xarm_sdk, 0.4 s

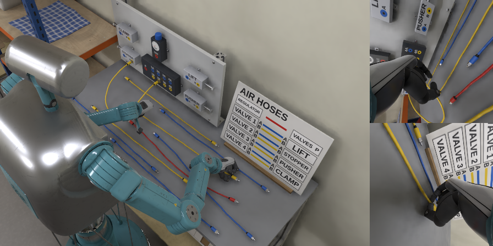R 522 -355 2, 10 -46 -88, 99 7 8, 0, tips 18 37 105, 20 54 107, 7 44 70. L 442 123 98, 6 47 -88, -100 0 -7, 6, tips 18 -32 107, 18 -62 108, 7 -44 75. Base. Camera -195 -775 1337, 46 45 -77, 70 -72 0
right.set_servo_cartesian([521.8, -354.8, 2.0, 175.0, 27.8, 91.6])
right.set_gripper_position(0)
right.move_thumb(17.7, 36.9, 105.4)
right.move_index(19.7, 54.2, 107.3)
right.move_middle(6.6, 43.8, 69.7)
left.set_servo_cartesian([442.2, 123.0, 98.3, -175.3, 28.0, -87.9])
left.set_gripper_position(54)
left.move_thumb(17.6, -31.6, 106.8)
left.move_index(17.8, -61.9, 107.9)
left.move_middle(6.6, -43.5, 74.6)
base.move(0.0, 0.0, 0.0)

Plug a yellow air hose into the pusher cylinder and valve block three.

right.set_servo_cartesian([522.0, -355.1, 27.1, 175.0, 27.8, 91.6])
right.move_thumb(17.7, 40.0, 104.4)
right.move_index(19.7, 50.2, 105.3)
right.move_middle(6.6, 43.8, 65.8)
left.set_servo_cartesian([442.1, 123.1, 98.4, -175.3, 28.0, -87.8])
left.set_gripper_position(55)
left.move_thumb(17.3, -31.2, 107.7)
left.move_index(17.7, -61.6, 107.9)
left.move_middle(6.6, -43.6, 74.8)
